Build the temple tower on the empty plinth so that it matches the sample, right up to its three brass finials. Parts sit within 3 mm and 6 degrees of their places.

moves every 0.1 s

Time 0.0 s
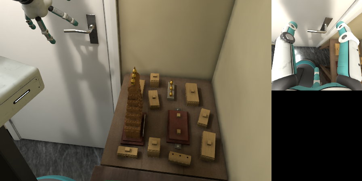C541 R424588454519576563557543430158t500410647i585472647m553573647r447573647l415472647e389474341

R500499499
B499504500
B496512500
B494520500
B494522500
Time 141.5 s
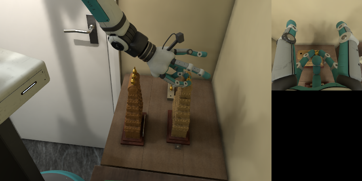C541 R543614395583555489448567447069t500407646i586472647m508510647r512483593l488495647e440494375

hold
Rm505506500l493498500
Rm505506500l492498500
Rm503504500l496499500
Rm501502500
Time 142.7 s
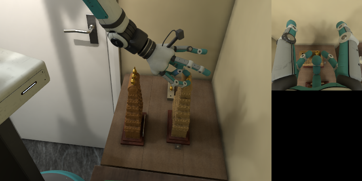C541 R542610397582555489448567447075t500407646i586472647m514518646r512483593l479493647e438493375

R485495536
R481515550
R482532555
R485539553500499500500
R487543549500495501500
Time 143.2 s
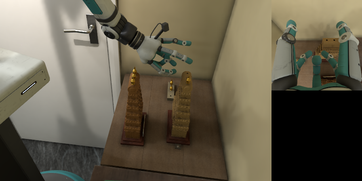C541 R534620422582555489448567447075t500407646i586472647m514518646r512483593l479493647e438501390

R489545546501490502500
R490548543501487502500
R491550540501486502500
R493551537501489502500
R495550533501492502500
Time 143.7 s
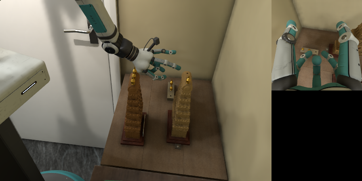C541 R530646445581558505456565438075t500407646i586472647m514518646r512483593l479493647e444521405

R498542525
R500532517
R501518509
R501508503
hold
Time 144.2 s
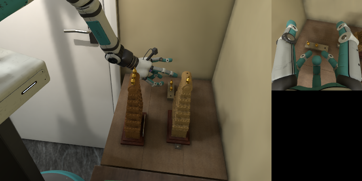C541 R530661454580559508458565437075t500407646i586472647m514518646r512483593l479493647e446535411

hold
R499500499
hold
hold
hold
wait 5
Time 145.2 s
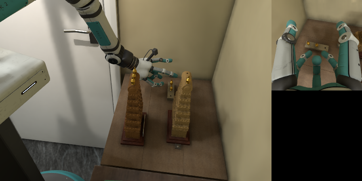C541 R530662454580559508458565437075t500407646i586472647m514518646r512483593l479493647e446535411

R507504500
R515511500
R522519500
R524524501
R519522501
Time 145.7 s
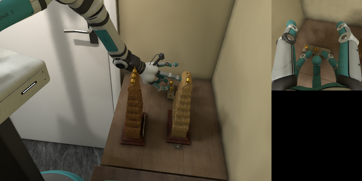C541 R538669454580559508458565437075t500407646i586472647m514518646r512483593l479493647e450545411

R513517501
R506510501
R502505500
R500502499
hold
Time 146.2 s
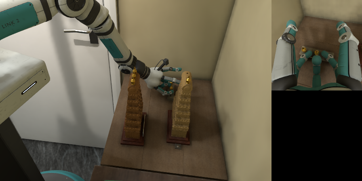C541 R542675455580559508458565437075t500407646i586472647m514518646r512483593l479493647e452552410

hold
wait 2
Rm495494500l507503500
hold
Rm495494500l507503500
Rm496495500l506502500
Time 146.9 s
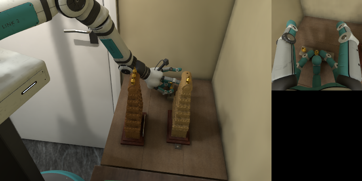C541 R542675455580559508458565437071t500407646i586472647m509513647r512483593l485495647e452553410

hold
hold
Rm497496499l505502498
Rm496494498l507503497
Rm495493496l509503495
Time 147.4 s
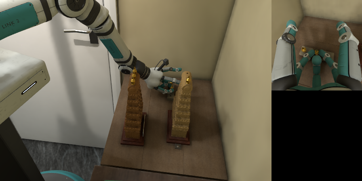C541 R542675455580559508458565437069t500407646i586472647m509511648r512483593l487495648e452552410

Rm494492495l510504494
Rm493493494
Rm493495495l509506494
R499498499
R499496499
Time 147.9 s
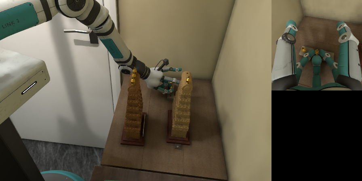C541 R542675455580559508458565437069t500407646i586472647m509510647r512483593l489495647e452552410

R499494499
R499490499
R499485499500501500500
R498476497500504499500
R497466495500508499500
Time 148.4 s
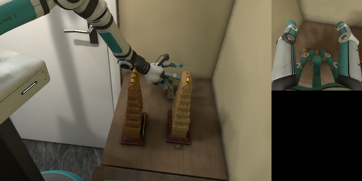C541 R542667454581559505456566439069t500407646i586472647m509511647r512483593l489496647e451547410

R494454488500513499500
R492443482499518498500
R491439476499523498500
R491439473499526498500
R492440470498527498500
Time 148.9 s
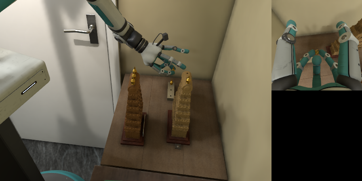C541 R538637442579556475439567458069t500407646i586472647m509511647r512483593l489496647e445527408

R492442467498527499500
R493444464498527499500
R495447460498527498500
R499454456498525499500
R502463454498521499500
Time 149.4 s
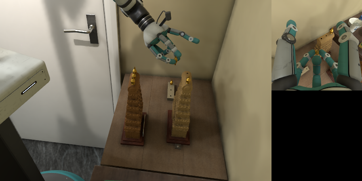C541 R536611421560553441428568488069t500407646i586472647m509511647r512483593l489496647e442514402

R506478458498516499500
R509493467498511499500
R508501480498507500500
R504502490
hold
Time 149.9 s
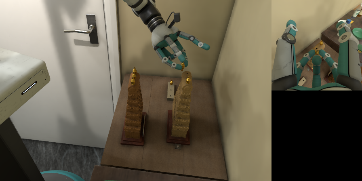C541 R540608409551551431427568496069t500407646i586472647m509511647r512483593l489496647e446514397

R499499498
hold
hold
hold
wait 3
R503499494501500501500
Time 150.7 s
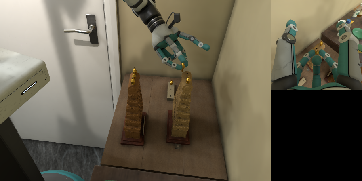C541 R540608408552551431427568496069t500407646i586472647m509511647r512483593l489496647e446514397

R507500489501500502500
R508500488500500502500
R506501490500500502500
R504501493
R503501494
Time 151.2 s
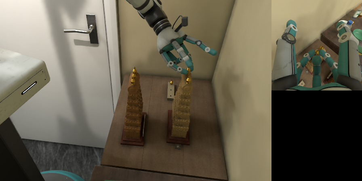C541 R544609403550554432425566497069t500407646i586472647m509511647r512483593l489496647e448514395

R501501497
R500501498
R499501499500500500500
R499502499
R498503500
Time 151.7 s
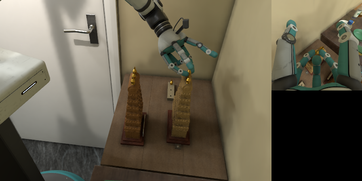C541 R544611403550554432425566497069t500407646i586472647m509511647r512483593l489496647e449515395

R498503500
R499505500
R499506499
hold
R498500499
